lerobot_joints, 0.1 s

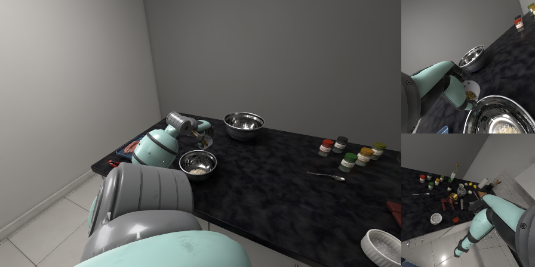R joints 136 17 -84 91 -82 98 -104, 454 11 500, 0 0 -100, 100 0 0, 96, tips 15 -12 123, 21 106 124, 4 106 125, -13 107 122. L joints -27 35 65 129 41 -79 12, 305 634 147, 22 22 -95, -78 -54 -30, 46, tips 15 -15 124, 21 -76 125, 4 -76 125, -12 -70 121. Torso joints 471. Camera 81 85 531, 29 81 -50, 94 -35 -1
{"right_j1.pos": 136.2, "right_j2.pos": 16.7, "right_j3.pos": -84.5, "right_j4.pos": 91.5, "right_j5.pos": -81.7, "right_j6.pos": 97.8, "right_j7.pos": -104.3, "right_grip.pos": 100, "right_thumb_x.pos": 14.9, "right_thumb_y.pos": -12.0, "right_thumb_z.pos": 123.1, "right_index_x.pos": 21.1, "right_index_y.pos": 105.6, "right_index_z.pos": 124.2, "right_middle_x.pos": 3.9, "right_middle_y.pos": 106.3, "right_middle_z.pos": 125.3, "right_ring_x.pos": -12.6, "right_ring_y.pos": 106.7, "right_ring_z.pos": 121.6, "left_j1.pos": -27.3, "left_j2.pos": 34.6, "left_j3.pos": 65.1, "left_j4.pos": 128.7, "left_j5.pos": 40.7, "left_j6.pos": -78.6, "left_j7.pos": 12.0, "left_grip.pos": 48, "left_thumb_x.pos": 15.1, "left_thumb_y.pos": -15.5, "left_thumb_z.pos": 124.4, "left_index_x.pos": 21.3, "left_index_y.pos": -76.3, "left_index_z.pos": 124.8, "left_middle_x.pos": 3.7, "left_middle_y.pos": -76.0, "left_middle_z.pos": 125.0, "left_ring_x.pos": -12.2, "left_ring_y.pos": -70.4, "left_ring_z.pos": 121.5, "t1.pos": 471.0}

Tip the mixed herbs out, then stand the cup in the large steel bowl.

{"right_j1.pos": 136.2, "right_j2.pos": 16.7, "right_j3.pos": -84.5, "right_j4.pos": 91.5, "right_j5.pos": -81.7, "right_j6.pos": 97.8, "right_j7.pos": -104.3, "right_grip.pos": 100, "right_thumb_x.pos": 14.9, "right_thumb_y.pos": -12.0, "right_thumb_z.pos": 123.1, "right_index_x.pos": 21.1, "right_index_y.pos": 105.6, "right_index_z.pos": 124.3, "right_middle_x.pos": 3.9, "right_middle_y.pos": 106.3, "right_middle_z.pos": 125.3, "right_ring_x.pos": -12.6, "right_ring_y.pos": 106.7, "right_ring_z.pos": 121.6, "left_j1.pos": -27.4, "left_j2.pos": 34.5, "left_j3.pos": 65.1, "left_j4.pos": 128.5, "left_j5.pos": 40.4, "left_j6.pos": -78.3, "left_j7.pos": 11.9, "left_grip.pos": 32, "left_thumb_x.pos": 15.2, "left_thumb_y.pos": -26.6, "left_thumb_z.pos": 123.2, "left_index_x.pos": 21.1, "left_index_y.pos": -70.2, "left_index_z.pos": 124.0, "left_middle_x.pos": 3.9, "left_middle_y.pos": -71.0, "left_middle_z.pos": 124.0, "left_ring_x.pos": -12.3, "left_ring_y.pos": -70.3, "left_ring_z.pos": 121.5, "t1.pos": 471.0}
